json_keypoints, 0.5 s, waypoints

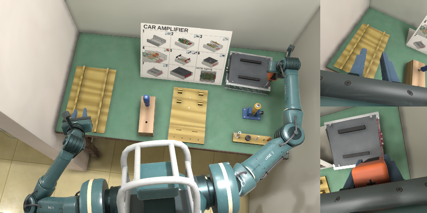R 567 -601 208, 35 -9 -93, -25 -97 0, 42. L 452 288 283, 82 -1 -58, -1 -100 1, 30. Base. Camera -43 -7 1539, 35 -3 -93, -13 -99 -2
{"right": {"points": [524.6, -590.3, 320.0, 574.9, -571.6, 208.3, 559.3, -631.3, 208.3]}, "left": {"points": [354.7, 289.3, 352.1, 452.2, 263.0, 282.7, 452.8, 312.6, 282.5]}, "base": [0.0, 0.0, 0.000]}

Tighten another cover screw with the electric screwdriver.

{"right": {"points": [524.8, -590.3, 311.5, 573.9, -576.3, 199.9, 560.8, -626.4, 199.9]}, "left": {"points": [355.5, 288.5, 352.0, 453.0, 262.3, 282.5, 453.5, 311.9, 282.3]}, "base": [0.1, -0.1, 0.000]}
